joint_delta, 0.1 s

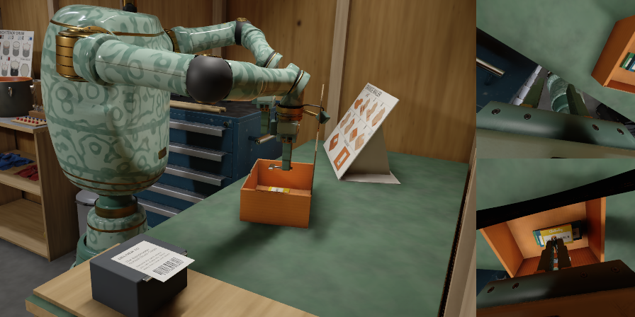R joints 93 19 -93 85 118 -102 99, 511 -65 122, 0 0 -100, -1 -100 0, 9. L joints 116 49 -118 120 119 -86 93, 417 220 147, 0 0 -100, 1 -100 0, 44. Torso joints 325. Base. Camera 581 -1103 450, -18 94 -29, 98 19 3

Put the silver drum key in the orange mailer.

R460493495480453530478491 L499500500499500500499500 B500500500
